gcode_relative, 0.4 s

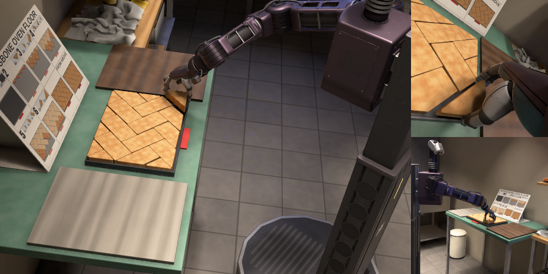R 513 177 857, 1 0 -100, 99 15 1, 64, tips 13 3 105, 22 79 106, 3 80 105, -9 36 47, -18 35 43. Base. Camera -333 1255 1876, 42 -63 -65, -78 -62 8

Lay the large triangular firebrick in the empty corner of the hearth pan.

G91 G1 X0.6 Y2.1 Z-5.8 A0.0 B0.0 C0.0 S48.6
